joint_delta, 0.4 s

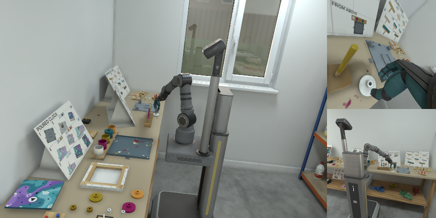R joints 35 8 -27 118 18 18 -17, 289 -383 883, 0 0 -100, 52 -86 0, 36, tips 12 15 104, 18 63 105, 3 64 105. Torso joints 447. Base. Camera 177 1662 1625, 3 -94 -34, -99 -6 9

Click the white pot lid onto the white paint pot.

R512511513510527479476501t500500500i500500500 B500500500
